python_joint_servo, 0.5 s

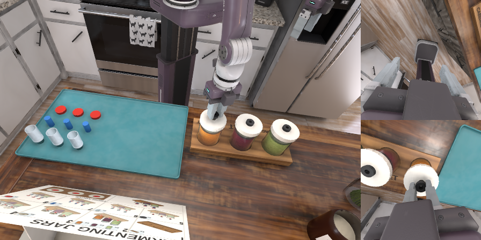R joints 20 31 38 89 -1 21 1, 416 -317 159, 0 -1 -100, -34 -94 1, 24. L joints -6 10 26 111 0 34 7, 385 152 299, 0 0 -100, 0 -100 0, 94. Torso joints 971. Base. Camera 664 -715 641, -46 45 -76, 63 77 8
right.servo_j([0.341, 0.547, 0.667, 1.552, -0.021, 0.369, 0.022])
right.gripper.move(0.024)
left.servo_j([-0.112, 0.170, 0.446, 1.941, -0.002, 0.586, 0.114])
left.gripper.move(0.094)
torso.move(0.971)
base.move(0.000, 0.000, 0.000)

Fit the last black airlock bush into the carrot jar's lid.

right.servo_j([0.343, 0.573, 0.674, 1.536, -0.022, 0.353, 0.020])
right.gripper.move(0.014)
